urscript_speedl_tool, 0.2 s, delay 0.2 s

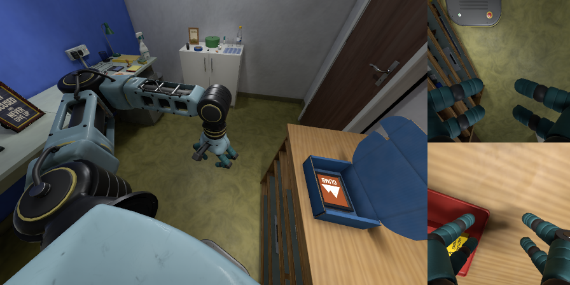R 607 493 -146, 0 100 1, -6 -1 100, 59, tips 19 -38 131, 19 37 131, -19 38 131, -19 -37 131. L 2 406 272, 0 100 1, -83 -1 56, 32, tips 19 24 109, 19 -24 109, -19 -24 109, -19 24 109. Base. Camera 1418, 0 76 65, 100 0 0

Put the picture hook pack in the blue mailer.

speedl(in_tool([-0.160, -0.146, 0.018, -0.02, 0.01, 0.51]), a=5) # right
rq_move(120) # right
set_thumb([0.000, 0.000, 0.000]) # right
set_index([0.000, 0.000, 0.000]) # right
set_middle([0.000, 0.000, 0.000]) # right
set_ring([0.000, 0.000, 0.000]) # right
speedl(in_tool([0.000, 0.000, 0.000, 0.00, 0.00, 0.00]), a=5) # left
rq_move(182) # left
set_thumb([0.000, 0.000, 0.000]) # left
set_index([0.000, 0.000, 0.000]) # left
set_middle([0.000, 0.000, 0.000]) # left
set_ring([0.000, 0.000, 0.000]) # left
set_base([0.000, 0.000, 0.00])
